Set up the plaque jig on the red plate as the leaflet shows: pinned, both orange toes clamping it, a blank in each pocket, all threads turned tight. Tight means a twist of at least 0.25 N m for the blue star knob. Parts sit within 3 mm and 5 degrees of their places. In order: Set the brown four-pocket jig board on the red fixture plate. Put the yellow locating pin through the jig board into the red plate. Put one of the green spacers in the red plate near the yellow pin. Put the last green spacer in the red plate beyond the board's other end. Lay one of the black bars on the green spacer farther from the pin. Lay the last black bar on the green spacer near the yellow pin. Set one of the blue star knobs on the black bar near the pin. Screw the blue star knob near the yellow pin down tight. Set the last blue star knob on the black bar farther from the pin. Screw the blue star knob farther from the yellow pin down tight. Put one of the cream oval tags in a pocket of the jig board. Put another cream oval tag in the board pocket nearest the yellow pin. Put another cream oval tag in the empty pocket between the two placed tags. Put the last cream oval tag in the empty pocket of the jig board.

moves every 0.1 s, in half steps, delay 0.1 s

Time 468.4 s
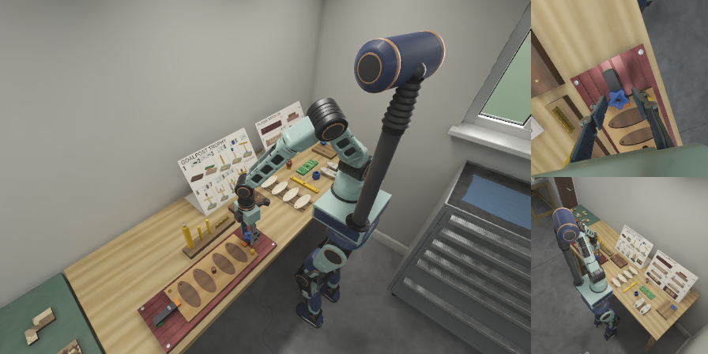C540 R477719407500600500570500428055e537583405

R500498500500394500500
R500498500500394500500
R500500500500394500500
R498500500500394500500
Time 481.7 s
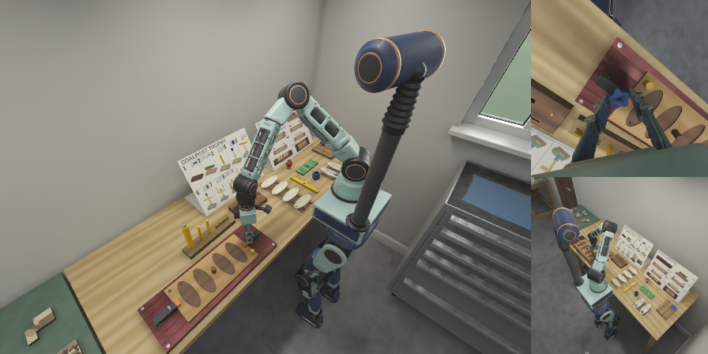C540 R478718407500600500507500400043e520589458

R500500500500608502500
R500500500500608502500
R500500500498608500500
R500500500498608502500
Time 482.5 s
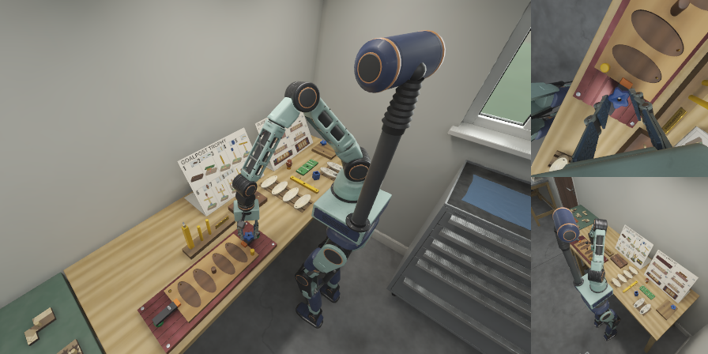C540 R477719407501600500400501501043e525582442

R500498498500608502500
R500498498500608500500
R500498498500608500500
R500498498500608500500
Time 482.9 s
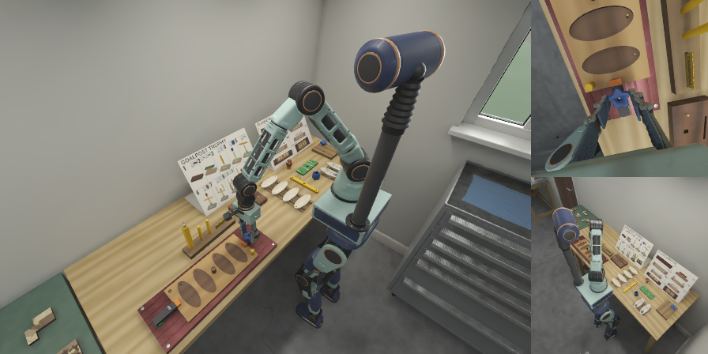C540 R478719408501600500433501574043e527581435

R501498496500608500500
R501498496500608500500
R501498496500608500500
R501498496500608500500
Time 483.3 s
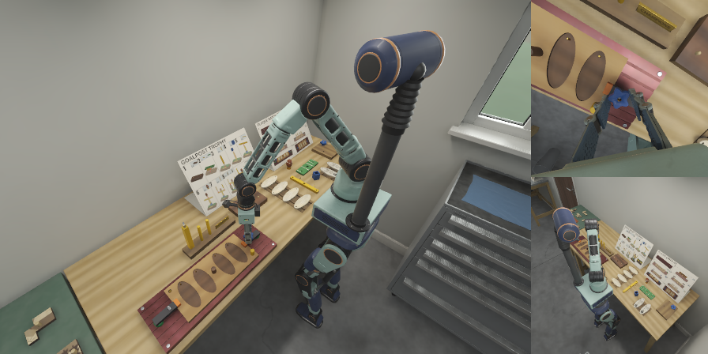C540 R477719408501600500508500600043e530580427

R501498496500610500500e516500458
R501498496500610500500
R501498496500608500500
R501498496500608500500
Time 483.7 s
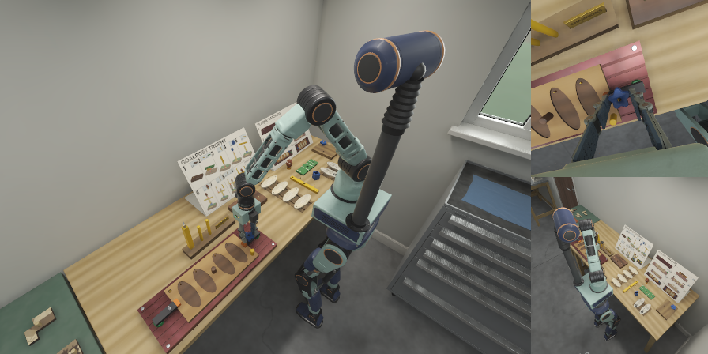C540 R477719408500600500579500561043e532580419

R501498496500604500500
R503498496500590500500
R503498496500572500500
R503498496500566500500
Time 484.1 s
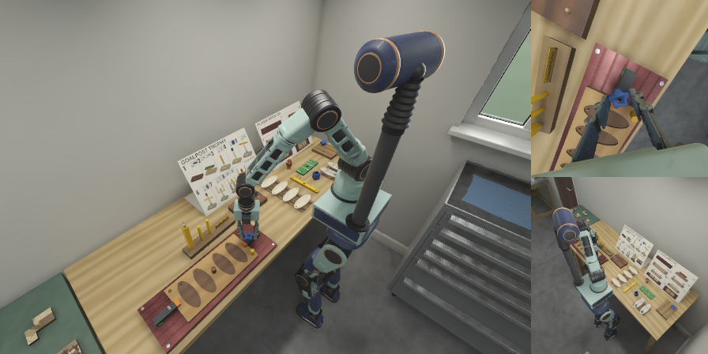C540 R477719408500600500600500490043e535581412

R503498496500564500500
R503498496500564500500
R503498496500564500500
R503498496498564500500
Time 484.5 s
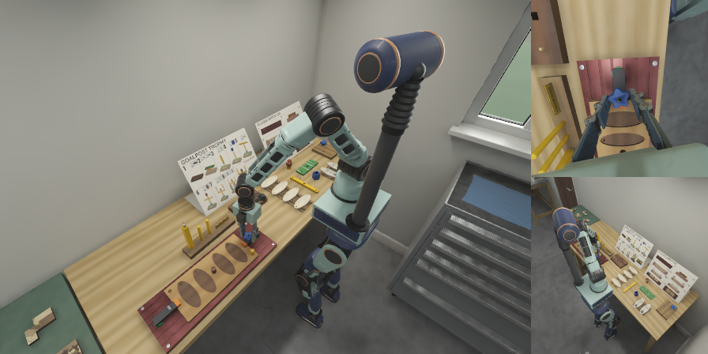C540 R477719408499600500583501445043e536582407

R504498499498564498500
R508500499501564496500
R510500497503564496490
R509500495500566498490
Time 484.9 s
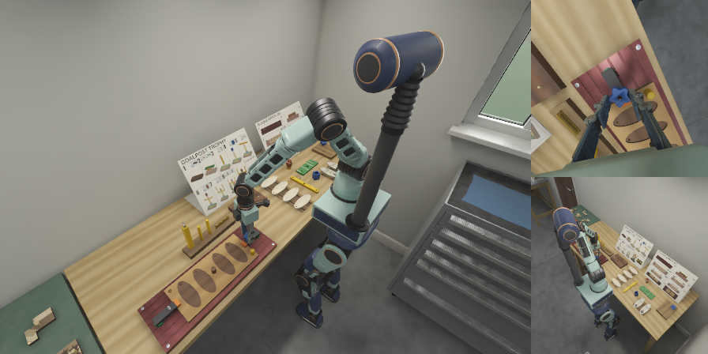C540 R476718408499600500549500413042e537583403

R509500495500562498490
R509500495500538498500
hold
hold
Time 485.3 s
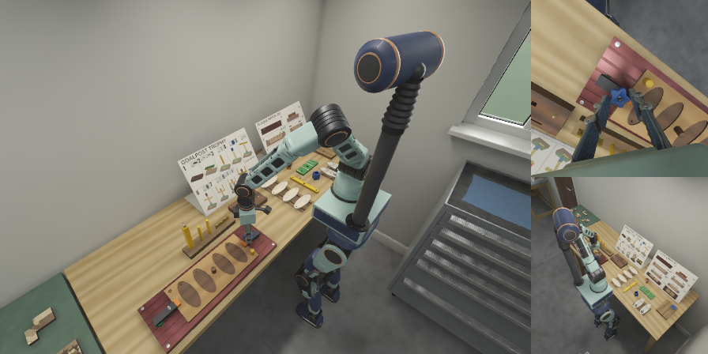C540 R477718408499600501511501401043e539585398

R507502495498502498500
hold
hold
R507500495498502498512
R507498495
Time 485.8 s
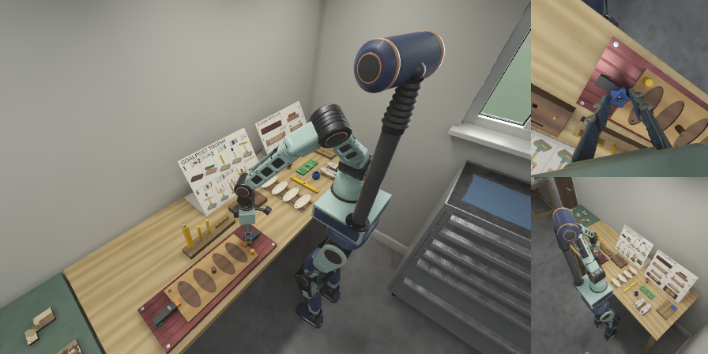C540 R477718408499600501510501400042e539585398

hold
hold
hold
hold
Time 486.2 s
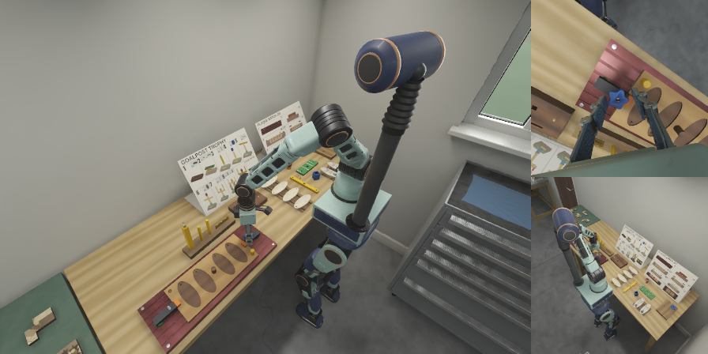C540 R478718407499600500509501400055e539585398

hold
hold
R501478504
R504458513500496500505
R522458547500488500500
